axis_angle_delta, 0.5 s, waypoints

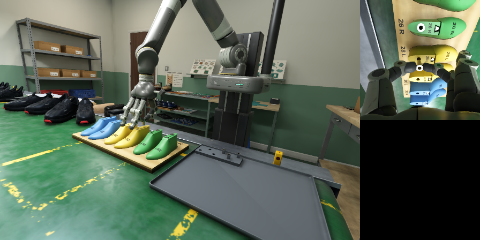R 502 -210 107, 5 0 -100, 99 9 5, 12, tips 0 -20 158, 30 102 174, 0 16 160, -30 95 176. Base. Camera 1006 359 317, -78 -57 -26, -60 80 7

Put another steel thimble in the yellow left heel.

position: 0.0 0.2 -1.1; rotation: -0.85 -0.48 -0.21 0.1; gripper: 0.0; thumb: 0.0 0.3 -0.1; index: 0.0 0.6 -0.5; middle: 0.0 -0.7 -0.3; ring: 0.0 0.1 0.0
base: 0.0 0.0 0.0
